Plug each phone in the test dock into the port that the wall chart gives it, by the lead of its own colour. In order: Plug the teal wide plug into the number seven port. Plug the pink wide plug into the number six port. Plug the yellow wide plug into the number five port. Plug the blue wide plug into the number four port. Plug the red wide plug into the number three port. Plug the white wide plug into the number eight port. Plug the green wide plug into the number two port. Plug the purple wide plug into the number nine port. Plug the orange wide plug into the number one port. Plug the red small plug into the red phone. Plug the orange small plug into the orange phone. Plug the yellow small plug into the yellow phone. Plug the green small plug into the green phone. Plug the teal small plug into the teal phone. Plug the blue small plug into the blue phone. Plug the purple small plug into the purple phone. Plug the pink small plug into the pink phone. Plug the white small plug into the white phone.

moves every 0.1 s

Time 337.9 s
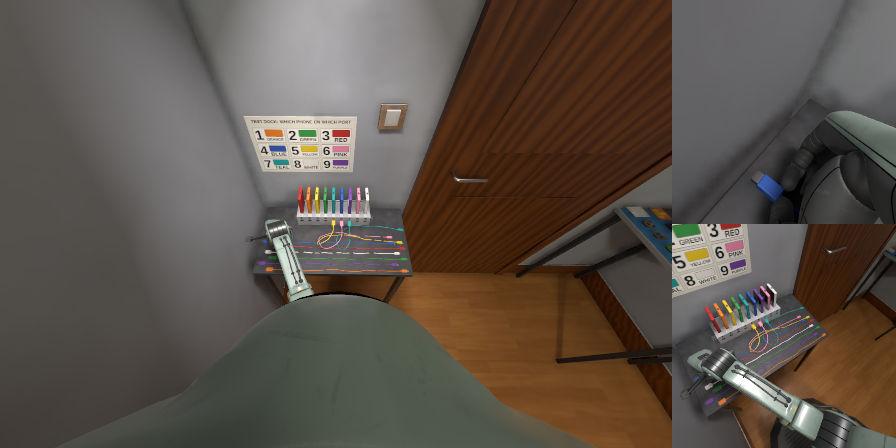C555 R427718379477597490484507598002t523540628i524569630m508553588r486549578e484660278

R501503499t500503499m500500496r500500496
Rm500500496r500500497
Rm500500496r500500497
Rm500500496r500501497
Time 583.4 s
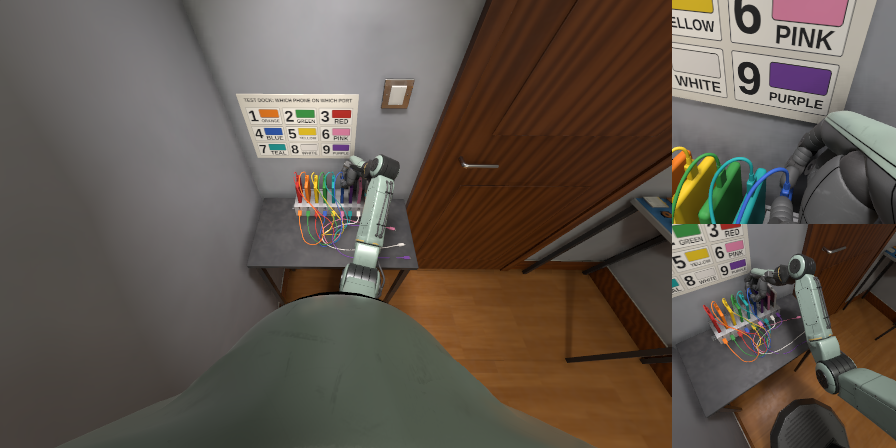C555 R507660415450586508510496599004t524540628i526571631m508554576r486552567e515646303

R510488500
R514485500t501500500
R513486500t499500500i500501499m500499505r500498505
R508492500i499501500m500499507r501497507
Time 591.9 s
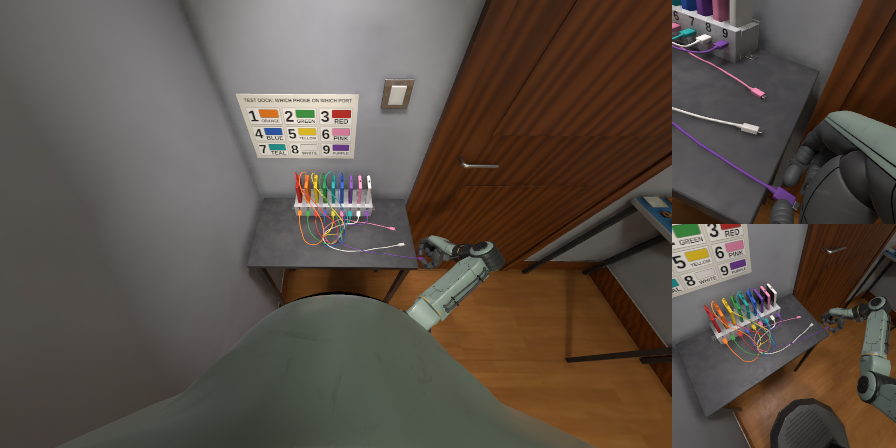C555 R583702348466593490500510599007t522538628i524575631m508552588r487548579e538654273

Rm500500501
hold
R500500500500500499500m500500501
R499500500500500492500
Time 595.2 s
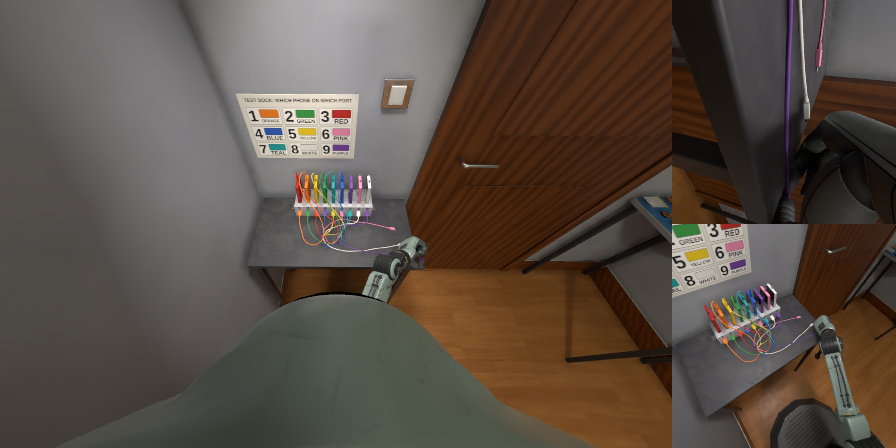C555 R585700347580559490510504599001t522541628i524569630m508552587r487548577e500667247

Rt500503500i500498500m500500496r500500497
Rm500500496r500501497
hold
hold
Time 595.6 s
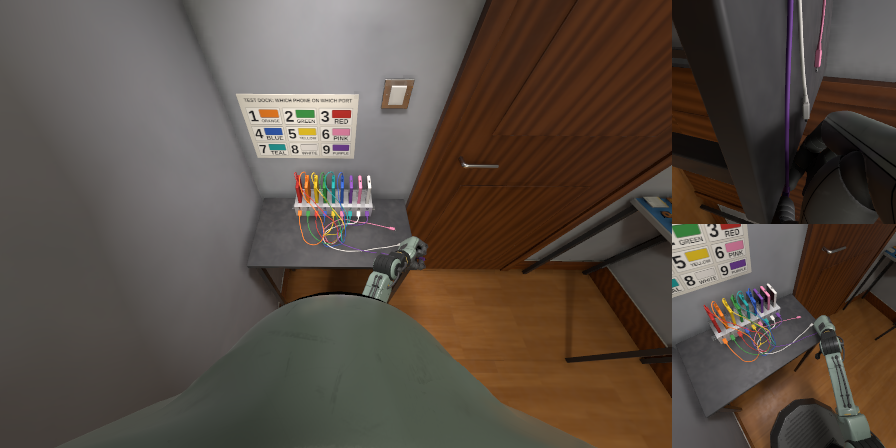C555 R585700347580559490510504599000t522542629i524570631m508553582r487549573e500667246

Rt501504498i501495498
Rt501507497i501493497m500500498r500501498
R501495500t502508496i502492496m500500497r500501497
R502489500m500500496r500501497
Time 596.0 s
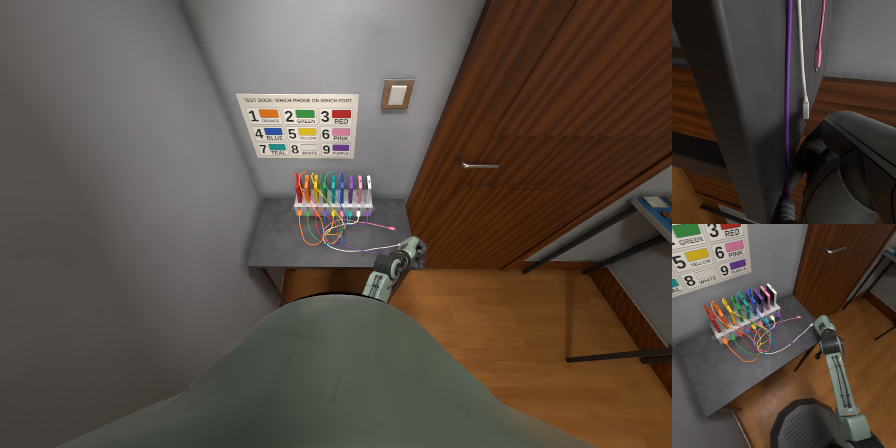C555 R585699347580559490510504599000t522542628i524569631m508553580r487550571e500667246

R501482500500500501500t501508497i501492496r500501497
R498477500500501503500i501492496m500501497
R495470500501501508500r500501498
R493466501502501513500t502509496i502491495
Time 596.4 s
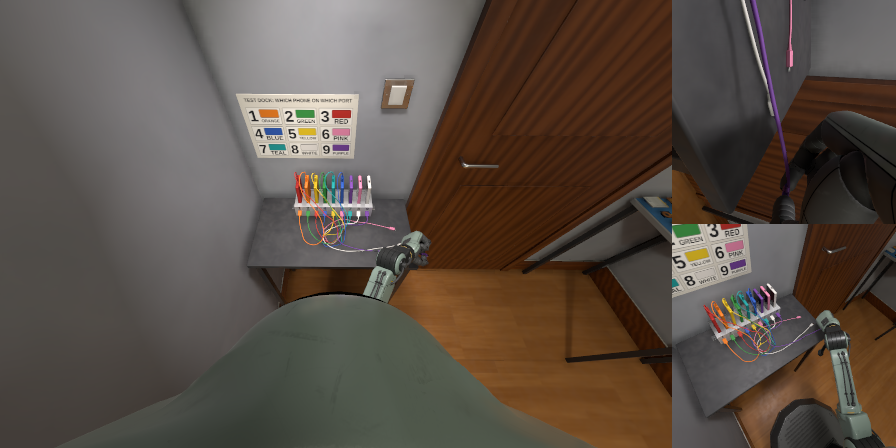C555 R584690347577563490510503599000t522542628i524569631m508553577r487551568e501667248

R491463501502501516500t502511495i502489494m500501499
R490463502502500518500t502513494i502487493
R487464505502500518500t502514493i503486492
R484466508501501518500t502516492i503484491
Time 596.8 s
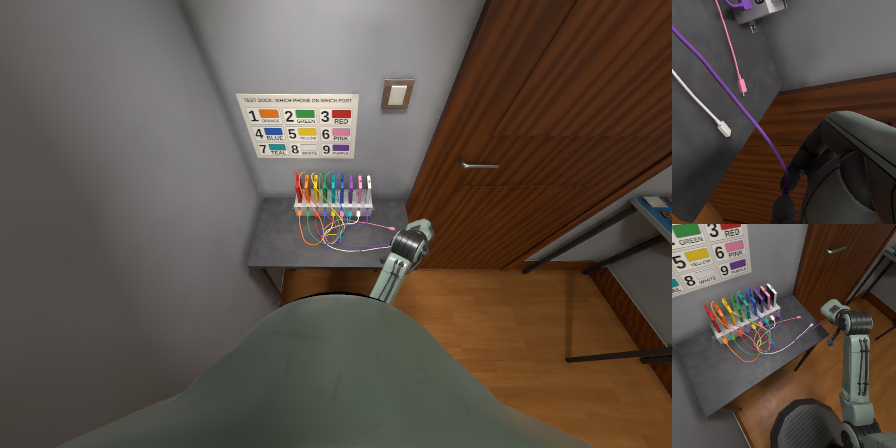C555 R579674349559581493509502600000t522543628i525569631m508554576r487552568e507666258

R481469513501501519500t503518491i503483490
R478473518501501519500
R473477523501501518500i500483489
R470479528502501518500
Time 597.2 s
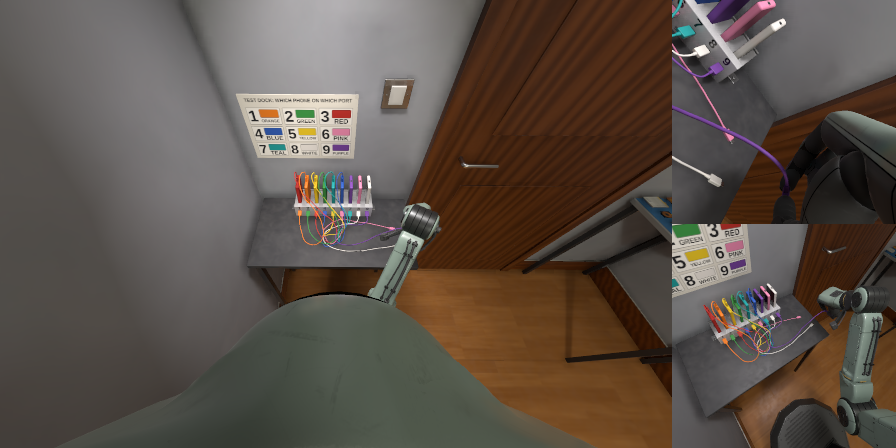C555 R567663356535593495510502600000t521543629i524569632m508554576r487552568e515662272

R468481531502501519500
R467482532502501519500
R466483532502500518500
R466483531502500518500
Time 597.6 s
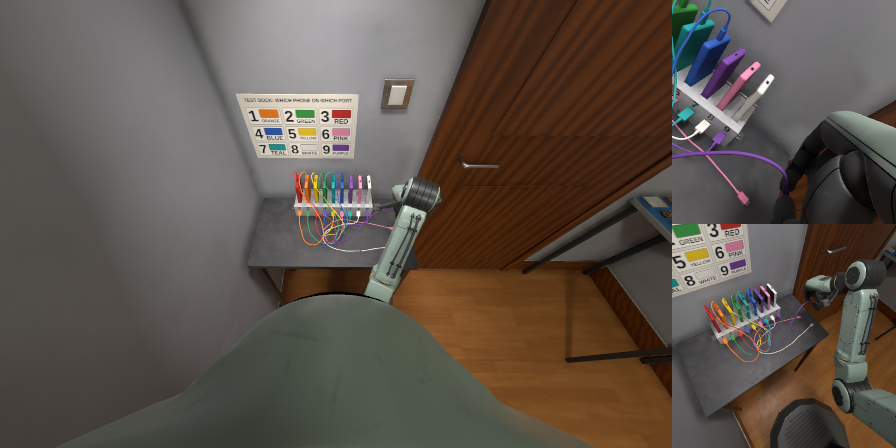C555 R552655370509600498510501600000t521543628i524569631m508554576r487552568e520656285

R467483531502501518500
R467483532502501518500
R467484532503500518500
R466485532503500518500
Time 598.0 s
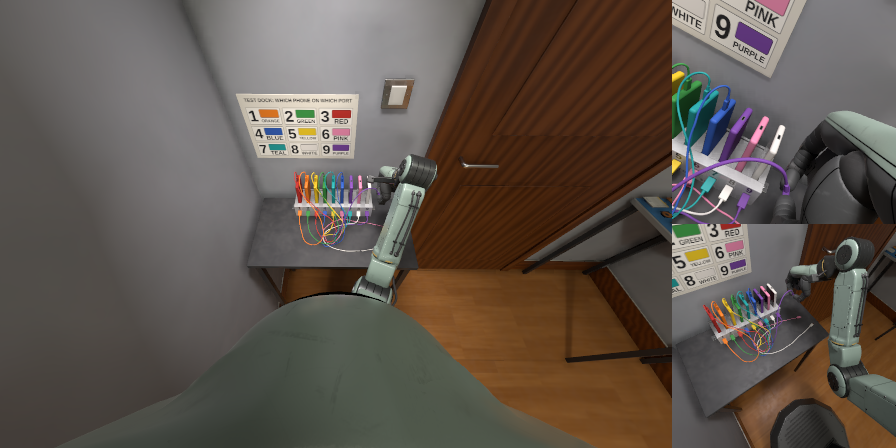C555 R536648384482598501510501599000t521543628i524568631m508554576r487552568e522650296

R468488533502501517500
R469492534502501515500
R473498533503501513500
R477504532503501511500
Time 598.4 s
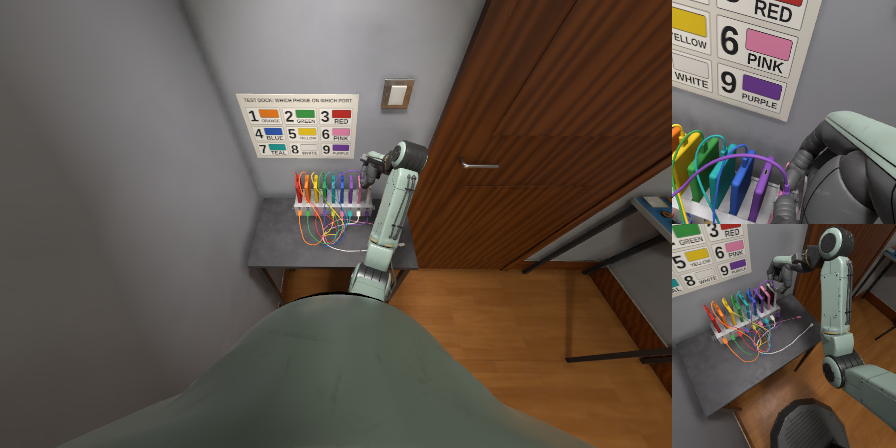C555 R522644399461592503510501599000t522543628i524568631m508554576r487552568e521645303

R481510531502501508500
R483513530501501507500
R486516524501501505500
R489518517502501503500
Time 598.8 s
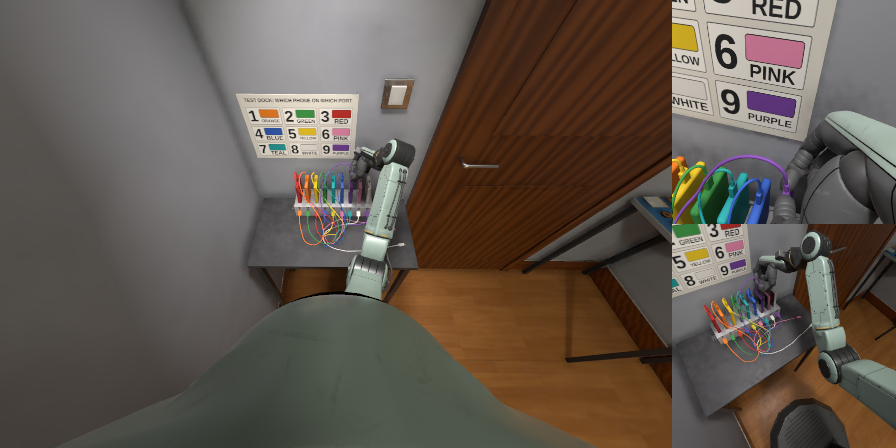C555 R514649411452587504510502599000t522543628i524568631m508554576r487552568e519642307

R492519509
R496520503
R499513500t504515492i503485491
R500505500t504511494i503488493m500500499r500500499
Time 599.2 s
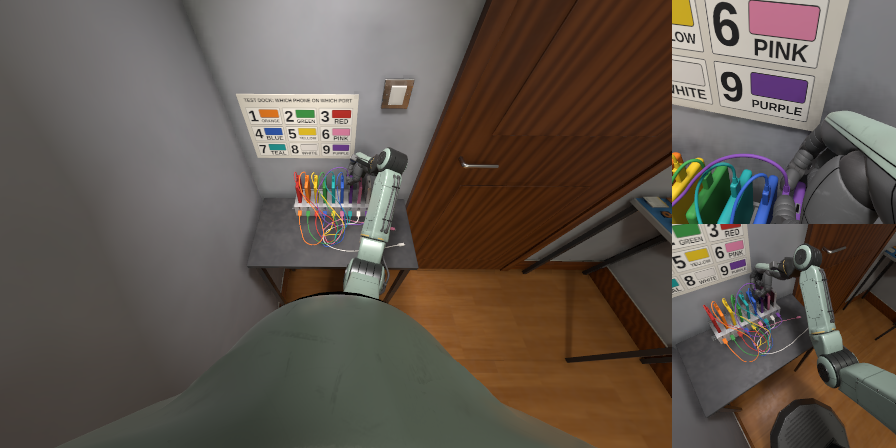C555 R512656414451587505511500599000t522543628i525568631m508554576r487552568e518644306

Rt503507497i501492496
Ri498492495
hold
Ri501492496m500500501
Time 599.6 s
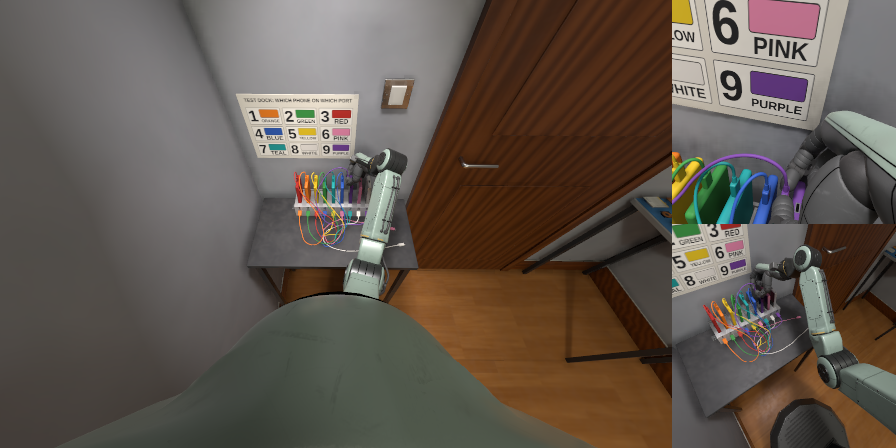C555 R512656414451587506511500599000t523542629i524568631m508554575r487552567e518644305

hold
R502500501500500501500
R507499502502499502500
R510499502503499502500
